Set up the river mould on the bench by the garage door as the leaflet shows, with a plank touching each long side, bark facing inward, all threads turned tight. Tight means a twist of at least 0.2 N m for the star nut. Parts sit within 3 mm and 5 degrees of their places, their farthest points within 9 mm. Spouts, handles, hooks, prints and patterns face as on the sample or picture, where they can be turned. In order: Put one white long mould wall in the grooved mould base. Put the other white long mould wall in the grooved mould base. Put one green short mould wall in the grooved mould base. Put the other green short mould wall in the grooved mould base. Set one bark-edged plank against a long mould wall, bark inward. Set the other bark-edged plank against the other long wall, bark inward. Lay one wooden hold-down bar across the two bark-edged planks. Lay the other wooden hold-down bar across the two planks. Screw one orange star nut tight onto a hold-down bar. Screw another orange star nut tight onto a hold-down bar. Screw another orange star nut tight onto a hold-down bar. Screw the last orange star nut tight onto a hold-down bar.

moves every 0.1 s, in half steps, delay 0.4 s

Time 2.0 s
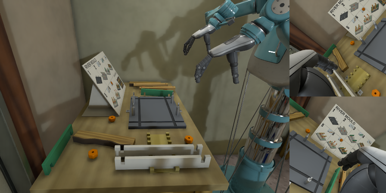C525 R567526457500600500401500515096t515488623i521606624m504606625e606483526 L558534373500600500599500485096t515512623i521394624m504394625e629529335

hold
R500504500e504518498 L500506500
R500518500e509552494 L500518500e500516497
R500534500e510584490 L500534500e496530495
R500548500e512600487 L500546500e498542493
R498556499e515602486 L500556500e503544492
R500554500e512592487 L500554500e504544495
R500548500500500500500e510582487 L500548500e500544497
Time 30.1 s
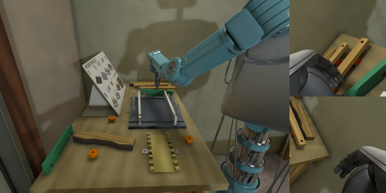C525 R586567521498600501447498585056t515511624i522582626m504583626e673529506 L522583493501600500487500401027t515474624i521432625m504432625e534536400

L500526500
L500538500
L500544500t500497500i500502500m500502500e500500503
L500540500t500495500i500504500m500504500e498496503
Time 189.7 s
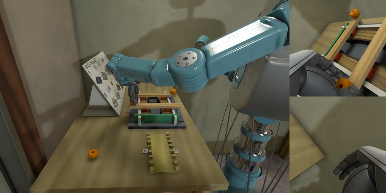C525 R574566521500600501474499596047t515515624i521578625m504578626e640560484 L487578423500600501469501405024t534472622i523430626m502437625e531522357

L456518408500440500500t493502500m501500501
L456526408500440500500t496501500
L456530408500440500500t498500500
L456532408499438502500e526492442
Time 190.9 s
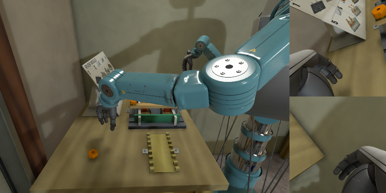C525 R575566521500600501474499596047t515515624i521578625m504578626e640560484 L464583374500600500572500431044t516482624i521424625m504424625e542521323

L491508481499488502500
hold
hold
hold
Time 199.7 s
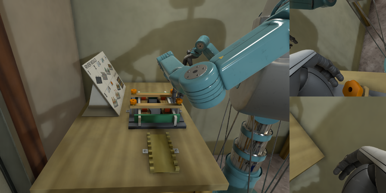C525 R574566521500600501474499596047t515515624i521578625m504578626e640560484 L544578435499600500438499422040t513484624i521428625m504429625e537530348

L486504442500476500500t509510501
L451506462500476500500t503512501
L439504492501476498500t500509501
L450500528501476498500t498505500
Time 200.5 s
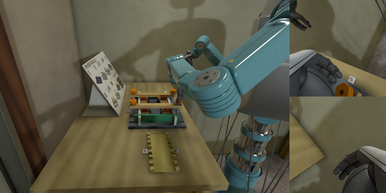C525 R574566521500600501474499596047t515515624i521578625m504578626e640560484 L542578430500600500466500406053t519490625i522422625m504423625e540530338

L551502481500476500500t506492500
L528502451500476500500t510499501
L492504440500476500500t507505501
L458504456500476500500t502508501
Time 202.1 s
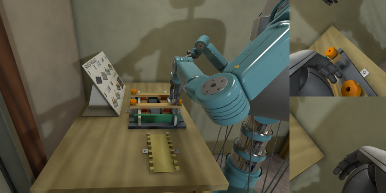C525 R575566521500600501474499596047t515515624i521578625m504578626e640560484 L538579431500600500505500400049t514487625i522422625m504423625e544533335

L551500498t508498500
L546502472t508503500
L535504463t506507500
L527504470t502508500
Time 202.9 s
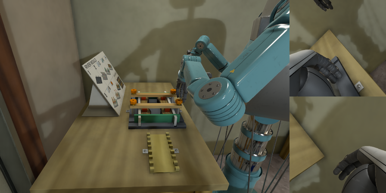C525 R575566521500600501474499596047t515515624i521578625m504578626e640560484 L549579433500600500505500400046t519483624i522422625m504423625e546537338

L460500483t499495500i500505500m500505500
L476500495t499495500i500505500m500505500
Lt499495500i500505500m500505500
Lt500495500i500505500m500505500
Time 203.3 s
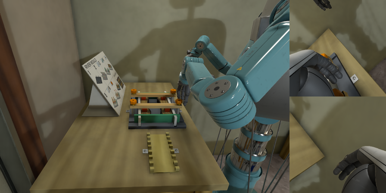C525 R575566521500600501474499596047t515515624i521578625m504578626e640560484 L546579426500600500505500400041t516482625i521426625m504426625e546532330

Lt500495500i500501500m500505500
Lt500495500m500505500
Lt500498500i499503500m500501500
Lt501484495i499513497m500504498
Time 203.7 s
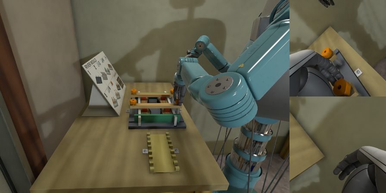C525 R575566521500600501474499596047t515515624i521578625m504578626e640560484 L543579426500600500505500400030t515476625i522430626m504432625e545531330

Lt503469489i499522493m500509496
Lt505460482i499528489m501513494
Lt504464484i499525490m501512495
L500500500500522500500t503470489i498522493m501511497
L502502501500560500500t503472490i497520493m500510497
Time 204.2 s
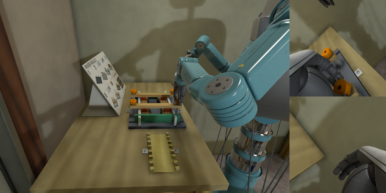C525 R575566521500600501474499596047t515515624i521578625m504578626e640560484 L543579426500600500505500400026t515474624i521432626m504434625e545531330

L500504500500588500500
L500504500500598500500t503469488i498522492m501511496
L500504500498600499500t503465486i499525491m501511495
L500506500498602499500t502462483i499527490m501512495
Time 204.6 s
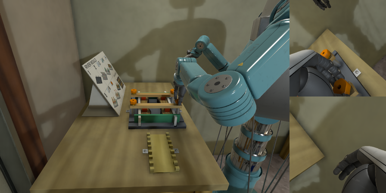C525 R575566521500600501474499596047t515515624i521578625m504578626e640560484 L543579426500600500486500401025t515473624i522433626m504434625e543529331

L501506498500602500500t502460482i499528489m501513495
L502506497500602500500t500461482m501512495
L502506497497602500500i501529488
L502504497497604500500t494462482i503530488
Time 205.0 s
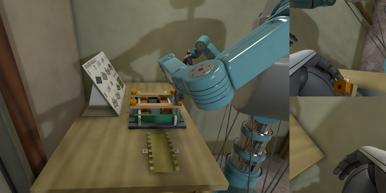C525 R575566521500600501474499596047t515515624i521578625m504578626e640560484 L543579426500600500425500434024t519473624i521432626m503436625e536526343

L502504494499604502500
L500504493499604502500t488462483m502508496e491470580
L499504492496582502500t484464483i505531487e486460562
L498504489496544502500
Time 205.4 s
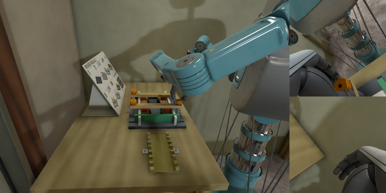C525 R575566521500600501474499596047t515515624i521578625m504578626e640560484 L543579427500600501400500500021t527471624i517432625m503439624e532525362

Lt480465483i505531488
Lt479463482i501529488m501506497
Li502531487
Lt487470488i505527490m501506498
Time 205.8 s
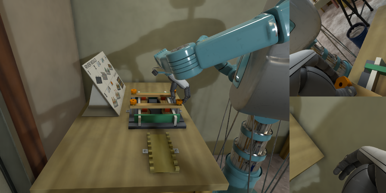C525 R575566521500600501474499596047t515515624i521578625m504578626e640560484 L544579427501600501414500550020t530470623i519431626m503440623e530519374

L497500490t494490498i502509498m501502499
L496498489t501501500i499500500m501500500
L496496489t500501500i499499500m501498500
L496492489t499502500i500498500m500498500
L496482489t498502500i500498500m500497500e491478496
L493470492499498502500t496506500i500495500m501493500e485466496
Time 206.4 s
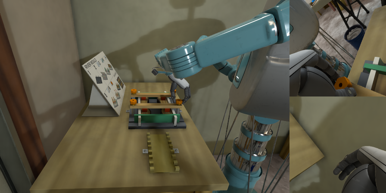C525 R575566521500600501474499596047t515515624i521578625m504578626e640560484 L543579427501600501414500551021t530471624i516431625m503439624e530519374

L484462501499484502500t491511501i502490500m501486500e486468492
L476460509499466502500t490510501i503492500m501485500
L468476516500452500500t491506501i504497500m501492501
L463492520500442500500t494502500i504502500
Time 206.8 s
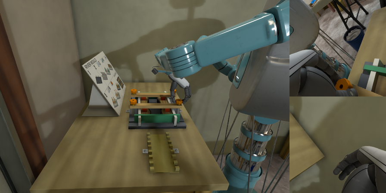C525 R574566521500600501474499596047t515515624i521578625m504578626e640560484 L543576426500600501414500552028t530474624i515428625m502434625e529516373

L460500520498438499500t496501500
L460500520500438500500m500501500
L460500520500438500500t498500500
L460500520500438500500
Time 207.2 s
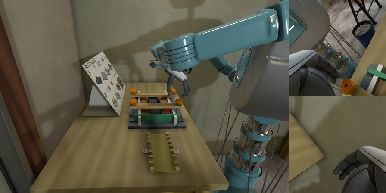C525 R575566521500600501474499596047t515515624i521578625m504578626e640560484 L538570428500600501404499528048t519484625i519420626m504421625e527513370

L459500522500438500500
L460500520502440501500
L460500520502440501500
L460500520500438500500
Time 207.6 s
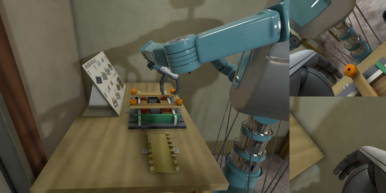C525 R575566521500600501474499596047t515515624i521578625m504578626e640560484 L529570433500600500402500482047t516484625i521422626m504422626e527514366

L459500522500438500500
L459500522500438503500
L460500520500438503500e498494479
L462500521500438500500e497492483
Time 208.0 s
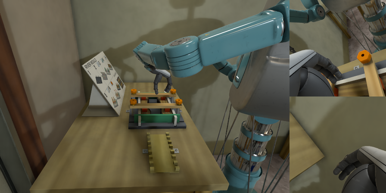C525 R575566521500600501474499596047t515515624i521578625m504578626e640560484 L521570437500600500419500442047t515484625i521422626m504422626e528515362

L460500520500438500500
L460500520500438500500
L462500521502438501500
L461500523502438501500
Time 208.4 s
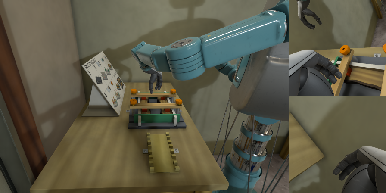C525 R575566521500600501474499596047t515515624i521578625m504578626e640560484 L512570442500600499453499412047t515484625i521422626m504422626e527514358

L459500522502438501500
L460500520500438500500
L462500521500438500500
L461498523500438500500
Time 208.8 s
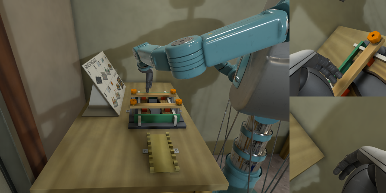C525 R575566521500600501474499596047t515515624i521578625m504578626e640560484 L504570446500600499496499400047t515484625i521422626m504422626e527514357

L459500522500438500500
L460500520502438501500e500500540
L463504520502442501500
L468508516502450501500
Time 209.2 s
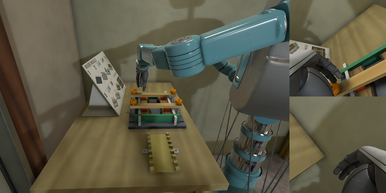C525 R575566521500600501474499596047t515515624i521578625m504578626e640560484 L495570451500600499540499408047t515484625i521422626m504422626e527514362

L480524510500468500500
L492538504500486500500
L499538502500496500500
L500530500t500497500i500503500m500503500
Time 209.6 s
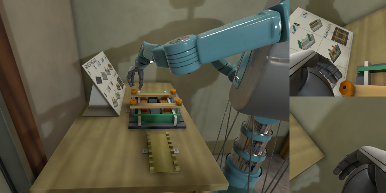C525 R575566521500600501474499596047t515515624i521578625m504578626e640560484 L487570455501600500574500433047t515484625i521422626m504422626e528515370

L500516500t500495500i500505500m500505500
Lt500495500i500505500m500505500
L500500500t500495500i500506500m500505500
L500502500t500495500i500506500m500505500
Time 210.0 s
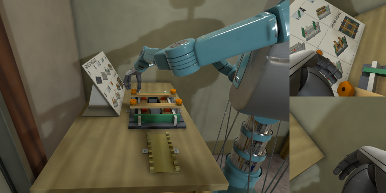C525 R575566521500600501474499596047t515515624i521578625m504578626e640560484 L485577456501600500581499441047t515484625i521422626m504422626e530518373

Lt500495500i500506500m500505500
Lt500495500i500506500m500506500
Lt500500499i500501500m500505500
Lm500506500
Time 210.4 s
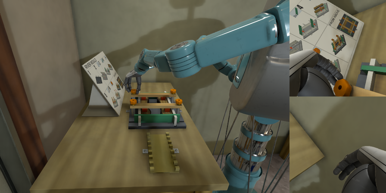C525 R575566521500600501474499596047t515515624i521578625m504578626e640560484 L485578456501600500581499441035t515478625i521429626m504428626e530518374

Lt500491498i500508498m500502499
Lt502475494i499517495m500506497
Lt503467490i499522493m501509496
hold
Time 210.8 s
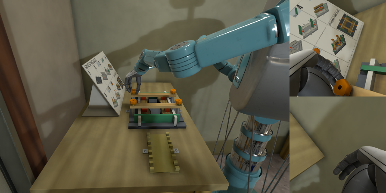C525 R575566521500600501474499596047t515515624i521578625m504578626e640560484 L485579456501600500581500441029t515477624i521432626m504435626e530518374

Lm501509496
Lt504471489
hold
L500500500500518500500
L502502501500552500500
L502504501500576500500e490478490
L502504501500578500500t500467488i500525491m500509497
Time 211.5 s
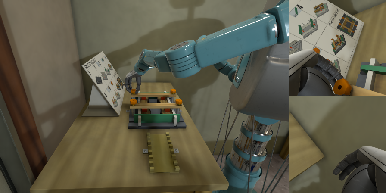C525 R575566521500600501474499596047t515515624i521578625m504578626e640560484 L485579456501600500581499441025t515474624i521433626m504435625e530519374

L503504502500576500500t497464485i500528488m500509496
L505504504498576499500t493462483i500531487m500508496
L503504502498576499500t490462483i500532487m501507497
L508504503500564500500t487463483i501532486
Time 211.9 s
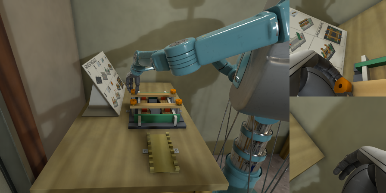C525 R574566521500600501474499596047t515515624i521578625m504578626e640560484 L485579456500600500548499412023t524473624i520432626m504438624e528515372

L509502502500538500500t484464483i502533486m501504498
Lt481465484
Lt480465483
Lt479464483
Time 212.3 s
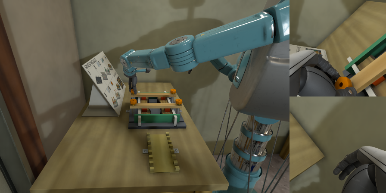C525 R575566521500600501474499596047t515515624i521578625m504578626e640560484 L484579456500600499506499400018t531470623i516432625m503442623e530515380

Lt482470488i500527490
L510500500t494488497i501511497m500501499
L510498500t501500500i501500500m500499500
L510494500t500501500i501499500
